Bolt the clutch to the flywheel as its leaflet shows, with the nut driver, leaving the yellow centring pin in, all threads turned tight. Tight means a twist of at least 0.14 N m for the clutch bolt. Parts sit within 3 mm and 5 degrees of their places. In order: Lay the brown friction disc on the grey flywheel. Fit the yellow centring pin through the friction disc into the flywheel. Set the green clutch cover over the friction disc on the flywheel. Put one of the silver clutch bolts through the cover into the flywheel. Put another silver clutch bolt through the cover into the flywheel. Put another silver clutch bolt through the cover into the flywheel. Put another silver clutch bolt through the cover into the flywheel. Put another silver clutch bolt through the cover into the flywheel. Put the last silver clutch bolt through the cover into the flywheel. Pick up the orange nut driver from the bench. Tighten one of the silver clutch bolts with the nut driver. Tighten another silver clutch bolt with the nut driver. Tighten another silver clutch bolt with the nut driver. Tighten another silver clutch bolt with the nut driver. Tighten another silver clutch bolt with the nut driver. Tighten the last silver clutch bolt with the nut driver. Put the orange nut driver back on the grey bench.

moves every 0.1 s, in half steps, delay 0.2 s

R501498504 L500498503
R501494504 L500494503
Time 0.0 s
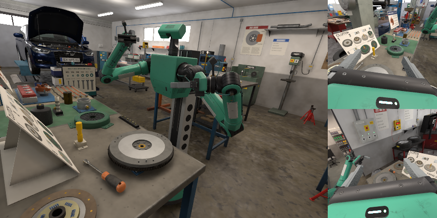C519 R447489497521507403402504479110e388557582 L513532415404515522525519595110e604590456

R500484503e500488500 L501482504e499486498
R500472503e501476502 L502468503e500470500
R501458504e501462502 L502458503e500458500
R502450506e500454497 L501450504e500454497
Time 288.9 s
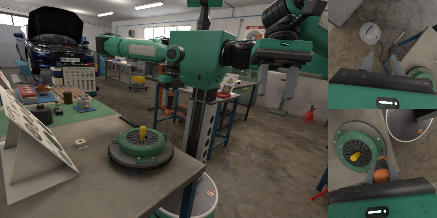C519 R510558425500600500584500555029e429500467 L565519339487587453404500526045e659501378

R504498505497604499500
R504498505497608499500
R505498502499610498500
R505498502499608498500
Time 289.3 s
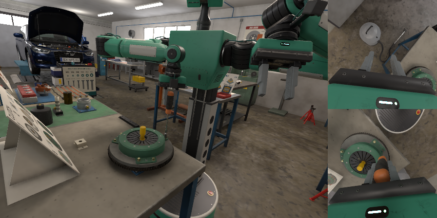C519 R511558425499600501600501495029e429501467 L565519339487587453404500526045e659501378

R505498502497608499500
R504498500497610499500
R504498498499608498500
R504498498499608498500
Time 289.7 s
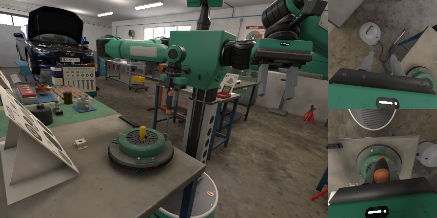C519 R512558425500600501556501417029e430503466 L565519339487587453404500526045e659501378

R504498498497608499500
R502498499497610499500
R501498497497610497500
R499498498497608497500
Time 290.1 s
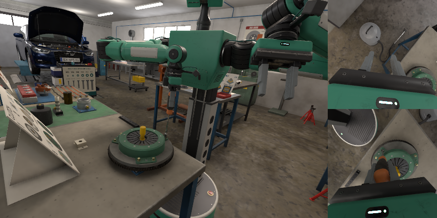C519 R512558424500600501488501401029e431506466 L565519339487587453404500526045e659501378

R499498498497608497500
R497498499497608499500
R497498499497610499500
R496498500497610499500
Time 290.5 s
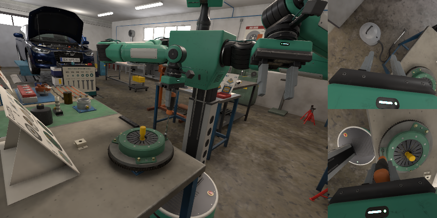C519 R512558423500600500419500441029e431508466 L565519339487587453404500527045e659501378

R496498502497610497500
R496498502497606499500
R496498502497590499500
R497498503497574499500
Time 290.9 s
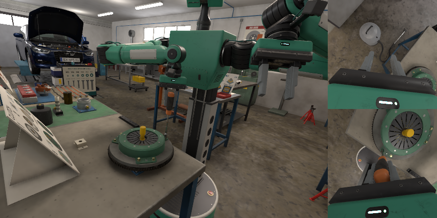C519 R511558423499600500404499528029e431511467 L565519339487587453404500526045e659501378

R499498503497556499500
R499498503497540499500
R499498503497522499500
hold
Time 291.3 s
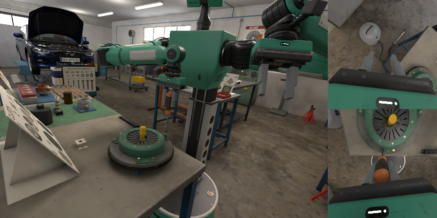C519 R510558423499600500424499564029e431513467 L565519339487587453404500526045e659501378

R500498500499506498500
hold
hold
R500496500499500498500
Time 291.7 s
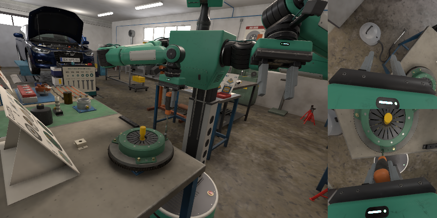C519 R510558423499600500425499567029e431513467 L565519339487587453404500526045e659501378

R501492502499496498500
R501484502
R501474502497490499500
R503464503497456499500
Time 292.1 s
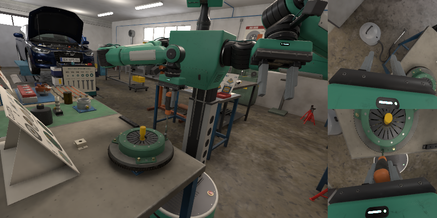C519 R510556422500600500424500565029e431513467 L565520338487587453404500526045e659501378

R499460503500420500500
R481462502503402501500
R457470502501400502500
R435480504500400500500
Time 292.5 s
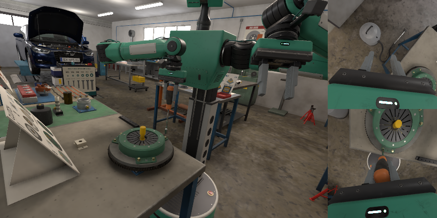C519 R508549422500600500401500511029e430507467 L565520339487587453404500526045e659501378

R427492503502400499500
R422496503502398499500
R420498504500398500500
R421498506500398500500
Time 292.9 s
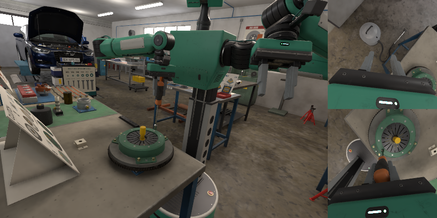C519 R492547422501600500420500440029e421504477 L565519339487587453404500527045e659501378

R421498506500398500500
R419498507500398500500
R419498507501398502500
R421498506501398502500
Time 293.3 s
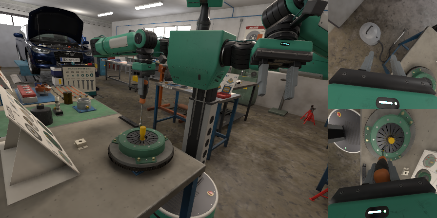C519 R474548423501600500484500401029e413503489 L565519339487587453404500527045e659501378

R427500505503400501500
R443512506502398499500
R463524506500400500500
R483524506500418500500
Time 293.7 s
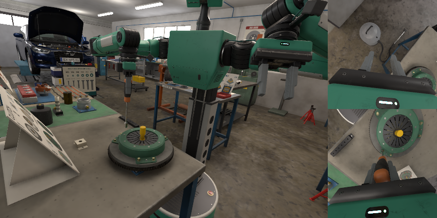C519 R460550424501600501556500417029e409503499 L565519339487587453404500526045e659501378

R494518505500440500500
R499514503500468500500
R499510503
R500506504
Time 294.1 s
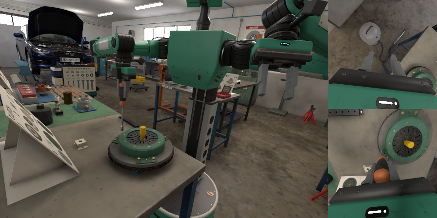C519 R459554424501600501582500443029e408505500 L565519339487587453404500526045e659501378

R500504504
hold
hold
hold
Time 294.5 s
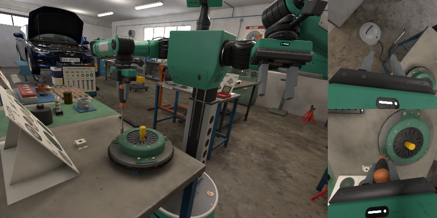C519 R459555424501600501582500443029e408506501 L565519339487587453404500526045e659501378

R498500501
R496504500
R496510502
R499510503
R501506502
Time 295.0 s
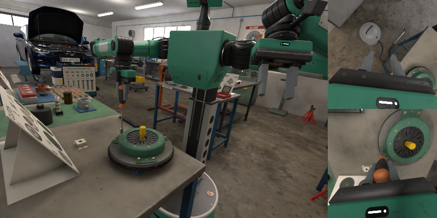C519 R458557424501600501582500443029e408506501 L565519339487587453404500526045e659501378

hold
hold
hold
R503496503498542501500
R504498500498586501500
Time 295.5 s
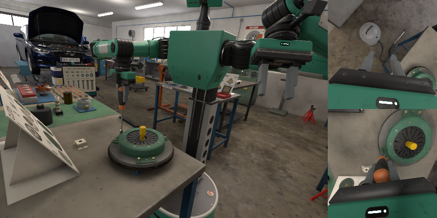C519 R458558424500600501582500443029e408507500 L565519339487587453404500527045e659501378

R504498498498602501500
R502498499497604499500
R502498499497606499500
R501498497497604499500
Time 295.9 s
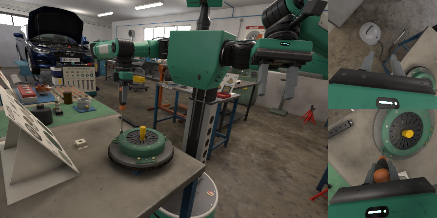C519 R459558423500600501535501406029e409509500 L565519339487587453404500526045e659501378

R501498497497604499500e504504494
R501498497497604499500
R499498498497604499500
R497498497497604499500
